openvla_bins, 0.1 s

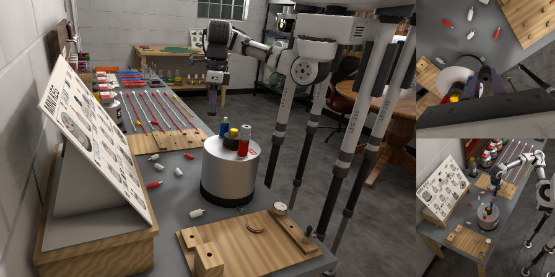R 13 -101 861, -8 90 43, 5 -43 90, 25. Base. Camera 518, 7 -90 -43

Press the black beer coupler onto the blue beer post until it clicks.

136 128 116 128 128 128 35 128 128 128
